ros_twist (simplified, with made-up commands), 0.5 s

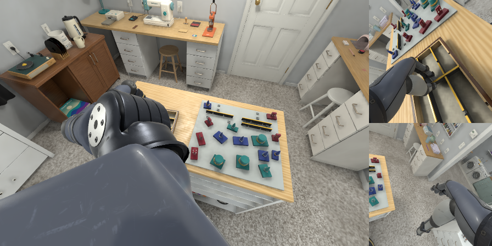R 496 -114 1336, 0 0 -100, 100 0 0, 96, tips 15 -12 123, 21 106 124, 4 106 125, -13 107 122, -28 104 102. L 171 605 901, -4 4 -100, -77 64 6, 1, tips 15 -40 125, 24 -56 126, 6 -56 126, -10 -40 61, -21 -40 55. Base. Head 62 54. Camera 85 64 1574, 28 52 -81, 88 -47 0

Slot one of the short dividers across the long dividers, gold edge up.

right_twist: {linear: {x: 0.000, y: 0.000, z: 0.000}, angular: {x: 0.00, y: 0.00, z: 0.00}}
right_gripper: {position: 0.096}
right_thumb: {thumb_x: 0.000, thumb_y: 0.000, thumb_z: 0.000}
right_index: {index_x: 0.000, index_y: 0.000, index_z: 0.000}
right_middle: {middle_x: 0.000, middle_y: 0.000, middle_z: 0.000}
right_ring: {ring_x: 0.000, ring_y: 0.000, ring_z: 0.000}
right_little: {little_x: 0.000, little_y: 0.000, little_z: 0.000}
left_twist: {linear: {x: 0.005, y: -0.005, z: 0.065}, angular: {x: -0.06, y: -0.08, z: 0.00}}
left_gripper: {position: 0.000}
left_thumb: {thumb_x: 0.000, thumb_y: 0.000, thumb_z: 0.000}
left_index: {index_x: 0.000, index_y: 0.000, index_z: 0.000}
left_middle: {middle_x: 0.000, middle_y: 0.000, middle_z: 0.000}
left_ring: {ring_x: 0.000, ring_y: -0.002, ring_z: 0.000}
left_little: {little_x: 0.000, little_y: -0.001, little_z: -0.002}
cmd_vel: {linear: {x: 0.000, y: 0.000}, angular: {z: 0.000}}
head: {pan: 0.00, tilt: 0.00}
